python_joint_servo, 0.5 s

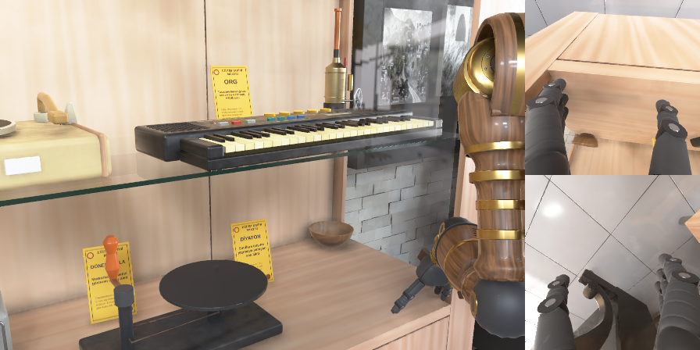R joints 29 0 41 0 -70 -90, 578 -237 469, 0 0 -100, 0 100 0, 126, tips 0 -75 145, 23 74 147, 0 74 147, -23 74 147. L joints -26 -3 119 -18 -71 -46, 373 284 596, 38 26 -89, -67 74 -7, 126, tips 0 76 145, 23 -74 147, 0 -74 147, -23 -76 146. Torso joints 638. Camera -798 447 1182, 95 19 -23, 20 -98 0
right.servo_j([0.498, 0.000, 0.717, 0.000, -1.215, -1.571])
right.gripper.move(0.126)
right.move_thumb(0.000, -0.075, 0.145)
right.move_index(0.023, 0.074, 0.147)
right.move_middle(0.000, 0.074, 0.147)
right.move_ring(-0.023, 0.074, 0.147)
left.servo_j([-0.448, -0.057, 2.082, -0.313, -1.239, -0.805])
left.gripper.move(0.126)
left.move_thumb(0.000, 0.076, 0.145)
left.move_index(0.023, -0.074, 0.147)
left.move_middle(0.000, -0.074, 0.147)
left.move_ring(-0.023, -0.076, 0.146)
torso.move(0.638)

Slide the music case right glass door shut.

right.servo_j([0.502, 0.001, 0.710, 0.001, -1.213, -1.571])
left.servo_j([-0.426, -0.081, 2.066, -0.325, -1.242, -0.816])
left.move_middle(0.000, -0.073, 0.147)
left.move_ring(-0.023, -0.083, 0.143)
